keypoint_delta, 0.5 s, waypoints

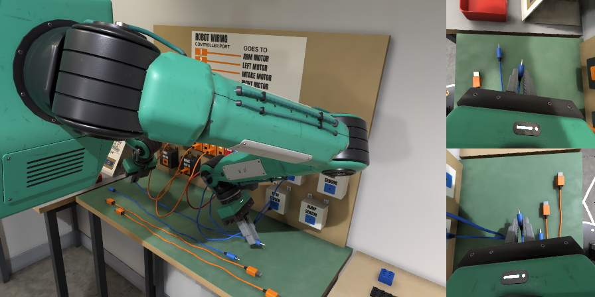R 105 529 742, 51 82 -26, -46 1 -89, 11. L -304 530 1074, -38 82 44, 75 -1 66, 11. Base. Camera 1385, 2 35 94, 100 -5 0

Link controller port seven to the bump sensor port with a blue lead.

R458467428503500537527500554 L478461404537500510547500538 B500500500
